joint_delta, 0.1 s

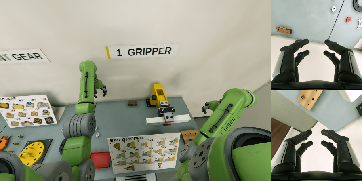R joints 50 -37 96 65 48 -131 -43, 353 -520 1065, 22 -26 -94, 77 64 0, 24, tips 19 -20 147, 18 20 147, -18 20 147, -18 -20 146. L joints 3 7 84 21 51 -139 -29, 581 234 1054, 6 4 -100, -20 98 3, 42, tips 18 29 146, 18 -29 146, -18 -29 147, -18 29 146. Torso joints 767. Base. Camera 111 -7 1611, 65 -6 -76, -9 -100 0

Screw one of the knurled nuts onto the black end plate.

R500500500500499500500501t500500500i500501500m500499500r500501500 L526400516554458555523501t500500500i500500500m500500500r500500500 B500500500
